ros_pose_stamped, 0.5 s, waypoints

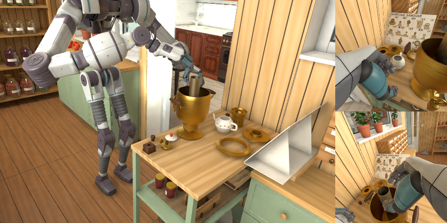R 639 -18 388, 2 68 -73, 99 6 8, 51, tips 21 22 153, 34 94 155, 9 93 154. L 546 198 204, 27 -42 -87, -84 -54 0, 38, tips 21 -29 153, 34 -87 154, 9 -87 154. Base. Camera 1365 -955 708, -59 68 -43, 74 67 5
right_pose: {position: {x: 0.6393, y: -0.0181, z: 0.3880}, orientation: {x: -0.627, y: -0.688, z: -0.277, w: 0.239}}
right_gripper: {position: 0.0513}
right_thumb: {thumb_x: 0.0215, thumb_y: 0.0221, thumb_z: 0.1532}
right_index: {index_x: 0.0337, index_y: 0.0944, index_z: 0.1548}
right_middle: {middle_x: 0.0088, middle_y: 0.0932, middle_z: 0.1543}
left_pose: {position: {x: 0.5462, y: 0.1985, z: 0.2037}, orientation: {x: 0.847, y: -0.464, z: 0.226, w: 0.122}}
left_gripper: {position: 0.0380}
left_thumb: {thumb_x: 0.0214, thumb_y: -0.0290, thumb_z: 0.1529}
left_index: {index_x: 0.0335, index_y: -0.0873, index_z: 0.1543}
left_middle: {middle_x: 0.0088, middle_y: -0.0874, middle_z: 0.1541}
base: {forward: 0.0000, left: 0.0000, turn_left: 0.000}

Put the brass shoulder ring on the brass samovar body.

right_pose: {position: {x: 0.7548, y: 0.0018, z: 0.3898}, orientation: {x: -0.558, y: -0.769, z: -0.246, w: 0.190}}
right_gripper: {position: 0.0452}
right_thumb: {thumb_x: 0.0210, thumb_y: 0.0231, thumb_z: 0.1532}
right_index: {index_x: 0.0337, index_y: 0.0917, index_z: 0.1548}
right_middle: {middle_x: 0.0088, middle_y: 0.0922, middle_z: 0.1544}
left_pose: {position: {x: 0.5464, y: 0.1986, z: 0.2036}, orientation: {x: 0.847, y: -0.464, z: 0.227, w: 0.124}}
left_gripper: {position: 0.0379}
left_thumb: {thumb_x: 0.0215, thumb_y: -0.0282, thumb_z: 0.1529}
left_index: {index_x: 0.0336, index_y: -0.0876, index_z: 0.1548}
left_middle: {middle_x: 0.0097, middle_y: -0.0874, middle_z: 0.1540}
base: {forward: 0.0006, left: -0.0001, turn_left: 0.000}
